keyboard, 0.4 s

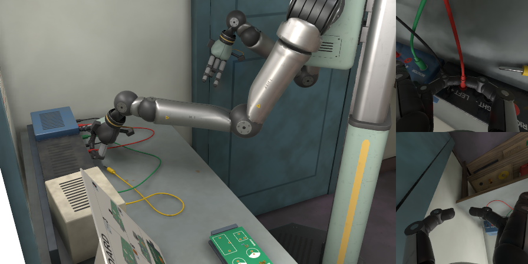R 46 513 1513, -41 91 7, -5 6 -100, 24, tips 0 -22 129, 23 103 129, 0 20 131, -23 102 129. L -350 652 1142, -59 80 14, 32 39 -86, 4, tips 0 13 129, 23 -103 128, 0 -8 130, -23 -93 137. Base. Camera 691, 0 45 89, 100 0 0

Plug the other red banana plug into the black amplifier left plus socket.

R> x1 L> a1 f1 s1 k13 l6 x4 ring 0 -4 -4
